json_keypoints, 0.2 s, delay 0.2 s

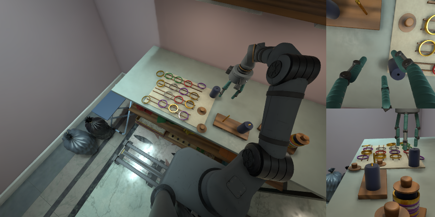R 620 71 131, -1 -1 -100, -73 68 0, 76. Base. Camera -2 201 788, 43 24 -87, 49 -87 0
{"arm": {"points": [622.1, 72.5, 251.1, 655.4, 38.9, 130.9, 585.2, 104.0, 131.4]}, "base": [0.0, 0.0, 0.000]}

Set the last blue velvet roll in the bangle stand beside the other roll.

{"arm": {"points": [667.3, 130.8, 245.3, 702.1, 97.7, 125.4, 631.8, 162.7, 125.2]}, "base": [0.0, -0.1, 0.000]}
